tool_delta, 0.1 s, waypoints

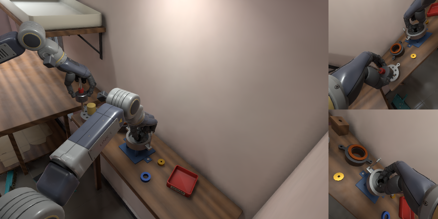R -13 511 525, 0 100 -1, 51 1 86, 8, tips 15 36 124, 24 59 126, 6 58 125, -10 40 60, -21 40 54. L -245 435 635, 0 100 0, -87 0 -50, 36, tips 16 -21 124, 24 -72 125, 6 -72 125, -10 -42 56, -22 -42 51. Base. Camera 587, 9 59 81, 99 -16 0

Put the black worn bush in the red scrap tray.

R500500484498500500492t503523491i497488495m500490495r500501497l500500499 L500501498500500500485t503472492i498516496m501514495r500500500l500500500 B500500500
